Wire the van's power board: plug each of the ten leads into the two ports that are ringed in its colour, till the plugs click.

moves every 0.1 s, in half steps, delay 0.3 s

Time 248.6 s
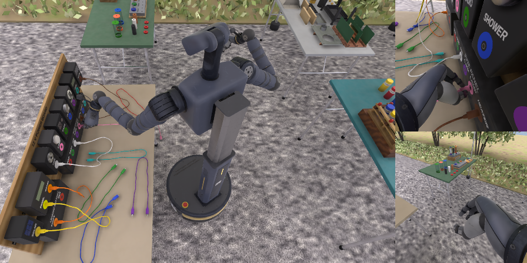C555 R547733575449585485471500596013t515527624i516567626m506543574r490540566l478539560e623739511 L340798461436577506486480597002t517466624i516443625m507455563r490457556l478458551e430760434

R500500500 L512502501500500510500t499505500i499494500m500500503r500501504l500501501
L522504503500502518500m500501506l501502505
L528506505499502522500t499502500m499501504r500503504l500502504
L528504503497502522500i500499500m499501506r500501505l500502506e526520477
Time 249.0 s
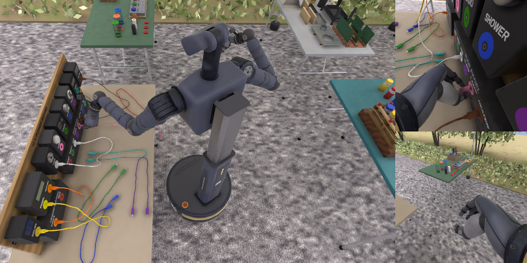C555 R546733575449585485471500596013t515527624i516567626m506543574r490540566l478539560e623739511 L340798460436577506486480597006t517468624i515440626m507455563r490457556l478458551e430760434

L520502503498500518500m499499504r500501505l500501504
L510502500500500510500l501501504
Lm500500502r500500502
Lm500500502r500500501
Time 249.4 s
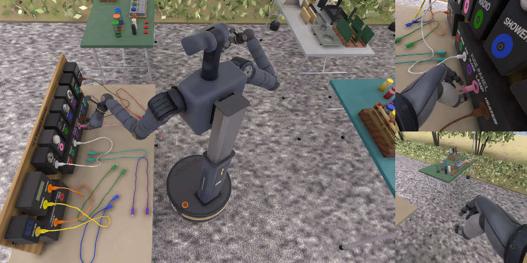C555 R547733575449585485471500596013t515527624i516567626m506543574r490540566l478539560e623739511 L345799461426567506490480597012t516472624i515435626m506456568r490460561l478460556e436764430

Lr500500501
Lm500500502
Lt499497500i500503500m500501502
L496504501t500495499i501506498m500501501
L491506502t500498500i500504500
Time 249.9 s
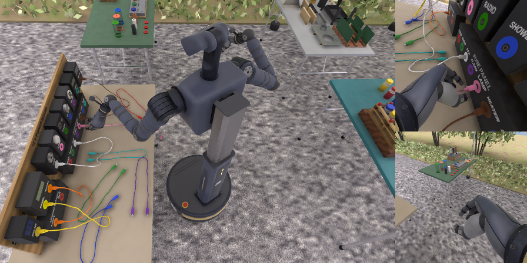C555 R547733575449585485471500596013t515527624i516567626m506543574r490540566l478539560e623739511 L346799461423563506491480598012t515472624i515435626m506456573r490460566l479461559e438765429

L491506502t500496500i500504500
hold
L498500501i501504500
Lt500497500i500503500
L496498499t500493498i501508497m500500499r500500499l500499499
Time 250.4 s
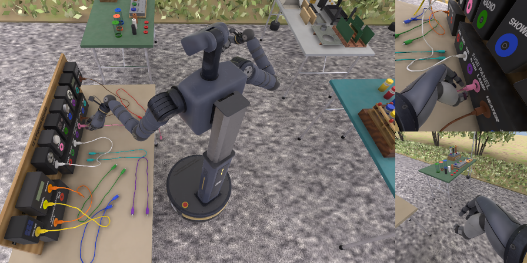C555 R547733575449585485471500596013t515527624i516567626m506543574r490540566l478539560e623739511 L345800462423563506491480598006t515468624i515439625m506457574r490460566l479461560e437765430

L495498497t502484494i503517493m500500497r500500497l500500498
L491498496t502484494i503517493l501500497
L488498497t502486495i503514495m500500497r500500497l501500497
L484496498t503477490i504523489m500500497r500500497
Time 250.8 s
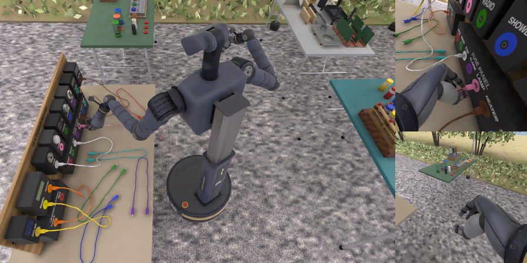C555 R547733575449585485471500596013t515527624i516567626m506543574r490540566l478539560e623739511 L345800462423563506491480598000t515465624i516443625m506457574r490460566l479461560e437765430

L480496499t504474488i505526486m500500497r500500497l500500497
L473496500500500502500t504474488m500500497r500500497
L467498500i505526486m500500497r500500497l500500498
L463498501t505474488m500500497r500499497l500499498
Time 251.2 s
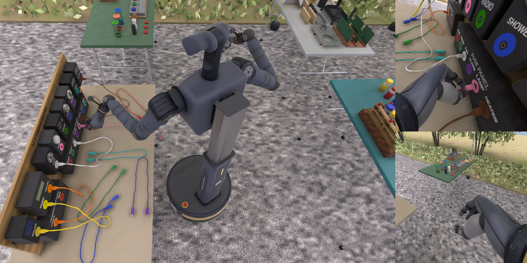C555 R547733575449585485471500596013t515527624i516567626m506543574r490540566l478539560e623739511 L344800462423564506491480598000t514462623i517445625m506456570r490460562l479461556e436764430

L461498501m500500497
L464498504
L464500504m500499498r499499499l500499499
hold
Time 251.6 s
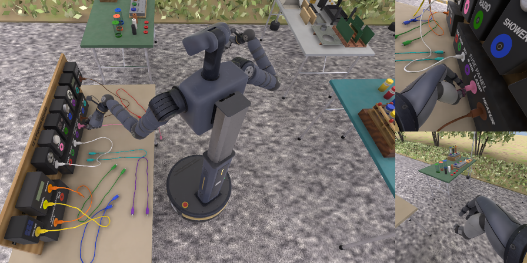C555 R547733575449585485471500596013t515527624i516567626m506543574r490540566l478539560e623739511 L343799461423564505490480598000t513461623i516446624m506456567r490460559l479461554e435763431

hold
Li506527486m500500499r500499499l500499499
L466502504
L479502503
L491504502t506476489r500499499
L500506502t505484494i504518492m500500502r500500501l500501501
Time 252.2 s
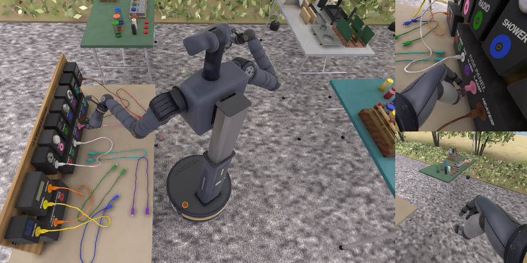C555 R548733574449585485471500596013t515527624i516567626m506543574r490540566l478539560e623739511 L343799461424564505489480598000t512460622i516445624m506455564r490458557l478459551e434763431

L504504501t503500499i501501498m500503504r500501503l501501503
L506504501t502511502i499489501m500501507r500502508l501502507
Lt501513501i499487501r500501505l501501505
Lt500512502i498487502m500500504
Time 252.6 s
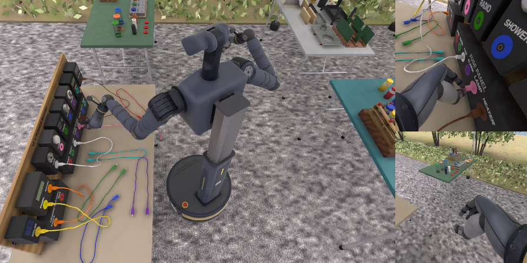C555 R547733575449585485471500596013t515527624i516567626m506543574r490540566l478539560e623739511 L343799461423563505490480597000t514461623i516446624m506455563r490457556l478459551e436764430

L502500499t500505501i499495501m500500502r500500502l500500502
Lt500501500m500500502
Li500502500m500500502r500500502
L504492499m500500502r500500502l500500501
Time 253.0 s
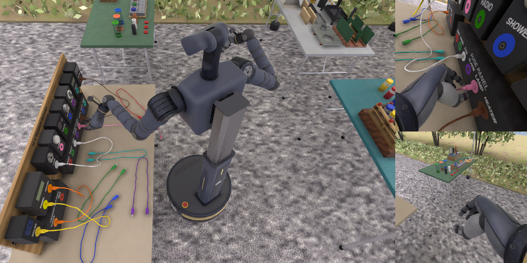C555 R547733575449585485471500596013t515527624i516567626m506543574r490540566l478539560e623739511 L344800461423563506491480598013t515473624i515433625m507457570r490459562l479460557e436764430

L513482499m500500502
L531464491498500500500
L548448481497500497500l501500501
L558442464493500496500
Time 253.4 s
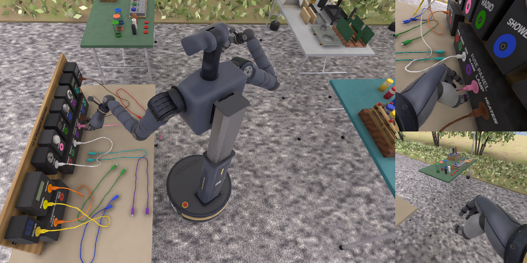C555 R546733575449585485471500596013t515527624i516567626m506543574r490540566l478539560e623739511 L344799461423563506491480598014t515473624i515433626m507457573r490459565l478461559e437765429

L561448449491498496500e543520465
L559462432489498495500
L556478421487498493500
L549500413485498492500
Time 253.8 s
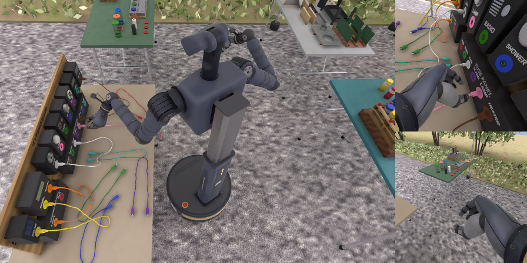C555 R547733575449585485471500596013t515527624i516567626m506543574r490540566l478539560e623739511 L353789457424565504491483598013t515473624i515433626m507457574r490459566l479461560e442768424

L542520411485498492500
L530544419487498493500e535504432
L519560428489498495500
L509568447
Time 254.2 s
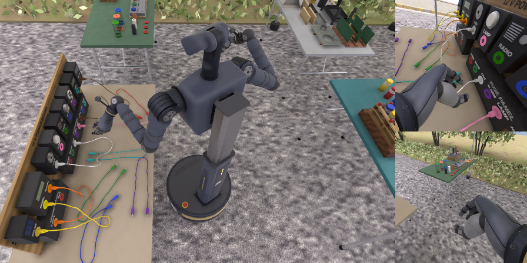C555 R547733575449585485471500596013t515527624i516567626m506543574r490540566l478539560e623739511 L366785441427568498489492599013t515473624i515433626m507457574r490459566l479461560e451771413

L500568465
L494556480
L492540492
L494522499500500498500
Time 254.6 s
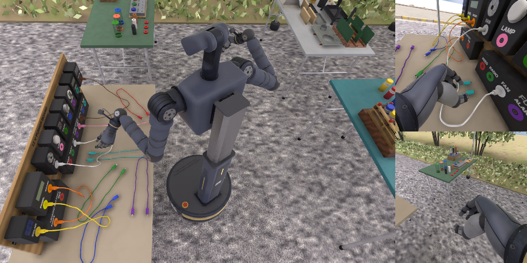C555 R547733575449585485471500596013t515527624i516567626m506543574r490540566l478539560e623739511 L370796426429570492489500599013t515473624i515433626m507457574r490459566l479461560e459772401

L498510500
hold
hold
hold
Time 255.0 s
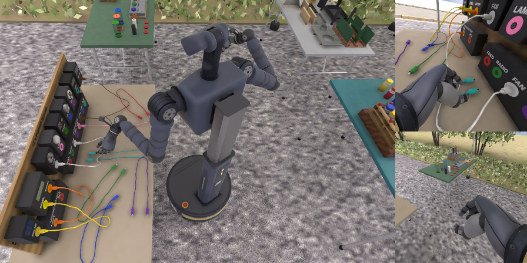C555 R546733575449585485471500596013t515527624i516567626m506543574r490540566l478539560e623739511 L369805423430571492488500599013t515473624i515433626m507457574r490459566l479461560e460772400

L486504499e484498500
L472510497
L462520497
L462528497
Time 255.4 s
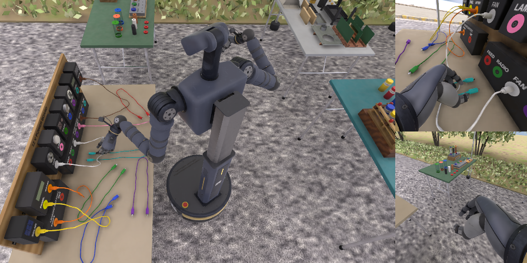C555 R547733575449585485471500596013t515527624i516567626m506543574r490540566l478539560e623739511 L369806423430571492488499599013t515473624i515433626m507457574r490459566l479461560e460772400

L470530497
L484530498
L494524499
L500514500
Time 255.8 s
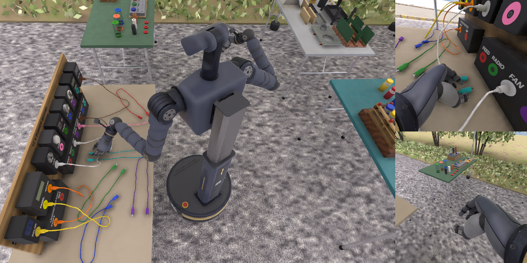C555 R546733575449585485471500596013t515527624i516567626m506543574r490540566l478539560e623739511 L361810422430571492488500599013t515473624i515433626m507457574r490459566l479461560e455771402

L502508500
hold
hold
Lt499496500i500505500
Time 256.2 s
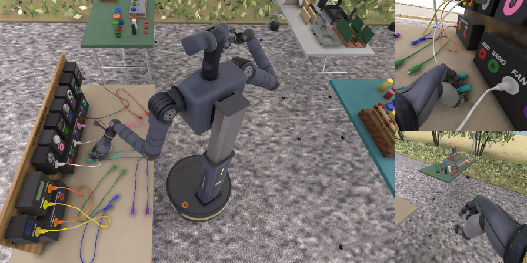C555 R547733575449585485471500596013t515527624i516567626m506543574r490540566l478539560e623739511 L360814422430571492488500599013t516473624i515434626m507457574r490459566l479461560e453771404

Li500506500
Lt499496500i500506500
Lt499496500i500508499
Lt499496500i500508499
Lt499496500
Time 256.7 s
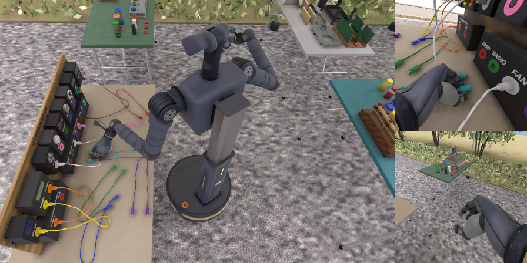C555 R547733575449585485471500596013t515527624i516567626m506543574r490540566l478539560e623739511 L360814422429570492488500599009t516471624i516437626m507457574r490459566l479461560e453771404

Lt499498499i500503499
Lt500491497i502509496m500500498r500500499l500500498
Lt501485495i503515494m500500497r500500497
Lt501483494i503517493m500500497l500500497
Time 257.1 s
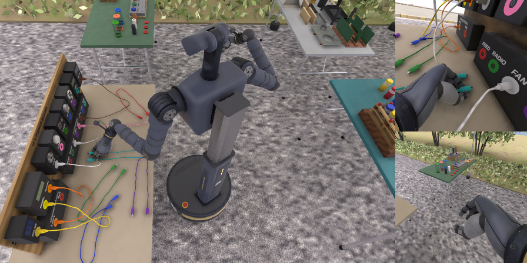C555 R547733575449585485471500596013t515527624i516567626m506543574r490540566l478539560e623739511 L360814422429570492488500599005t516469625i516441626m507457574r490459566l479461560e453771404

Lt499483494i502516494m500500497r500500497
Lt499484495m500500497r500500497l501500498
Lt500484495m500500497l501499498
Lm500500497r500500497l501499498
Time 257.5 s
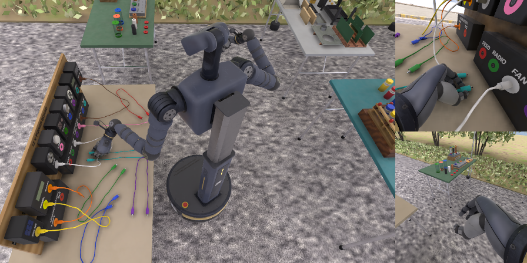C555 R547733575449585485471500596013t515527624i516567626m506543574r490540566l478539560e623739511 L360814422430571492488499599003t517467624i517443625m507457571r490459563l479460557e453771404

hold
Li503516494m500500497r500500497l500500498
hold
Lm500500497r500499497l500500498
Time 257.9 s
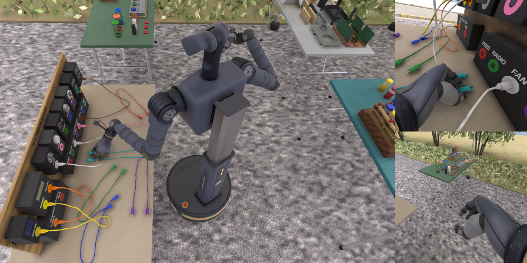C555 R547733575449585485471500596013t515527624i516567626m506543574r490540566l478539560e623739511 L360814422430570492488499599003t516467624i516443625m507457567r490459560l479460555e453771404

L500502500
L500496500
L502490499m500499499r499499499l500499499
L508480500t500489497i501512496
L515454508t500493498i501508497r499499499
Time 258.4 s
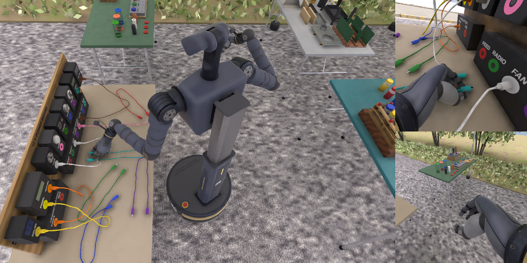C555 R547733575449585485471500596013t515527624i516567626m506543574r490540566l478539560e623739511 L360814422430571492488499599003t517467624i517443625m507456564r490459557l479460552e453771404

L521426515r500499500
L521408524506498499500
L519404531510498500500t500491497i501510497
L517402541514498501500t500489497i501511496
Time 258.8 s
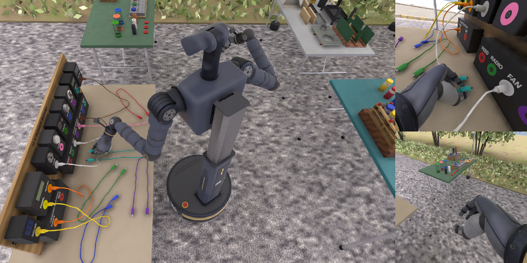C555 R546733575449585485471500596013t515527624i516567626m506543574r490540566l478539560e623739511 L362807423430571492488499599004t516468624i516442625m507456563r490458556l478459551e454772403

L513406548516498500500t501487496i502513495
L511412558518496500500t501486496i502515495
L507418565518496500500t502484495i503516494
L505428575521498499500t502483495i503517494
